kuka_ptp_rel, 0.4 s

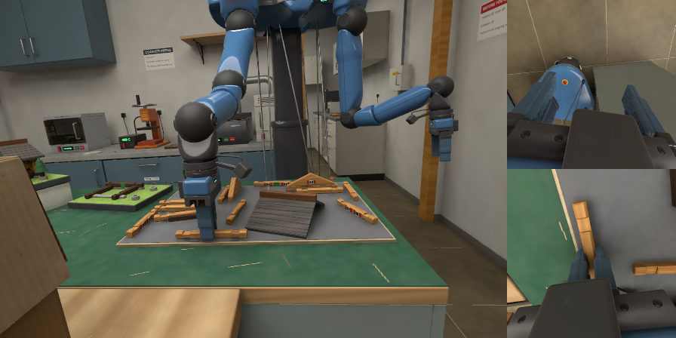R joints 15 45 37 0 -83 87, 654 -368 23, 0 0 -100, -98 21 0, 13. L joints 35 -5 118 0 -108 27, 352 405 57, 7 5 -100, 88 -47 4, 94. Torso joints 789. Base. Camera 1175 -317 271, -97 9 -23, 11 99 -7

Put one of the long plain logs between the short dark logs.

R: PTP_REL {A1 2.38, A2 -5.18, A3 13.53, A4 0.01, A5 -8.30, A6 -1.89}
R: GRIP(0.0)
L: PTP_REL {A1 0.01, A2 -0.11, A3 0.18, A4 0.00, A5 -0.03, A6 -0.01}
